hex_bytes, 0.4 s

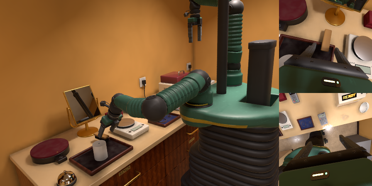R 373 87 1470, 0 100 0, 68 0 73, 110. L -235 529 1074, -42 83 38, 68 0 74, 75. Base. Camera 1492, -2 28 96, 100 9 0

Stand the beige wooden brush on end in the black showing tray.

7FC8037FF8008008000007F67FE4467EE8067F0000800800800
